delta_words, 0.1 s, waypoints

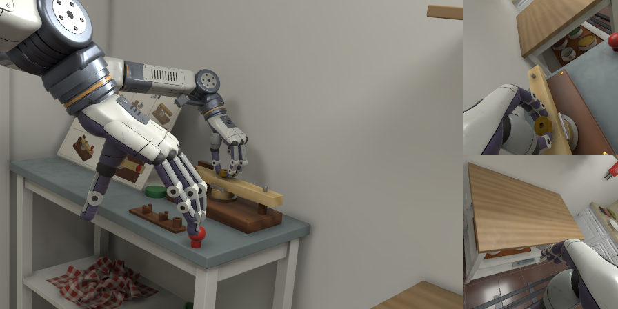R -82 247 680, 0 100 0, 100 0 1, 96, tips 15 -12 123, 21 106 124, 4 106 125, -13 107 122, -28 104 102. L 19 427 1537, 0 100 -1, -79 0 61, 23, tips 15 -29 124, 23 -66 125, 6 -67 125, -10 -42 56, -22 -41 51. Base. Camera 1409, 2 24 97, 100 -8 0

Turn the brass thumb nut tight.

R near 1 L away 1 ccw 7 close 15t500498500i500501500m500501500r500501500l501501501 B500500500
